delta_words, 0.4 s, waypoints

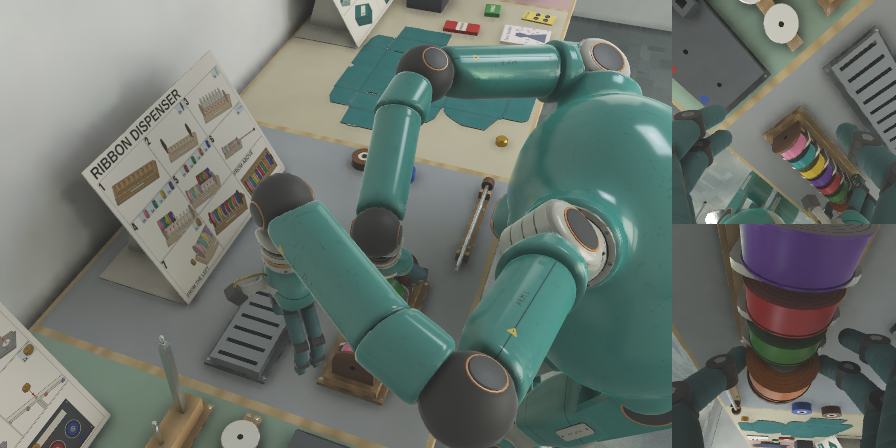R 88 898 820, 15 89 43, -97 6 22, 61, tips 0 -36 145, 12 52 147, -12 32 146. L -65 766 600, 0 100 -1, -42 0 91, 88, tips 0 52 145, 12 -54 146, -12 -51 147. Base. Camera 1750, 0 68 73, 100 1 0

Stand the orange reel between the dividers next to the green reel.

R left 1 down 16 tipaway 0 close 15t500510498i500500500m500485497 L right 0 close 1t500500500i500500500m500500500
